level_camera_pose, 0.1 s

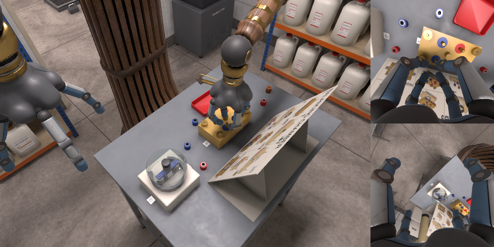R -310 444 339, 0 100 0, 72 0 69, 195, tips 0 -110 179, 109 0 179, 0 109 179, -109 0 179. L 118 691 574, 0 100 0, -30 1 95, 32, tips 0 26 178, 26 1 178, 0 -26 179, -26 0 179. Base. Camera 816, -4 78 63, 100 5 0
R423611335500600500572500569195t500500500i500500500m500500500r500500500 L529673393500600500470501595032t500500500i500500500m500500500r500500500 B500500500

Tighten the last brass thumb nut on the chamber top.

L536672400500600499435500576033
